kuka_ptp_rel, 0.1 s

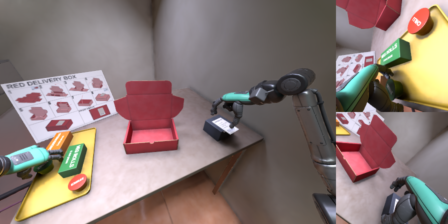R joints 30 47 11 125 62 -98 6, 468 -299 1022, 8 3 -100, 94 34 9, 70, tips 15 4 124, 24 89 125, 6 89 125, -10 41 66, -21 39 60. L joints -8 54 19 116 61 -58 -45, 482 408 846, 32 32 -89, -70 71 0, 76, tips 15 -1 125, 23 -92 125, 7 -92 125, -10 -40 66, -21 -39 60. Torso joints 219. Base. Head -10 26. Camera 160 -16 1287, 81 -16 -57, -18 -98 3

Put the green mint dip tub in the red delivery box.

R: GRIP(70.1)
L: GRIP(67.8)
L: SET_thumb({thumb_x 0.0, thumb_y -1.9, thumb_z 0.0})
L: SET_index({index_x 0.0, index_y 2.6, index_z 0.0})
L: SET_middle({middle_x 0.0, middle_y 2.6, middle_z 0.0})
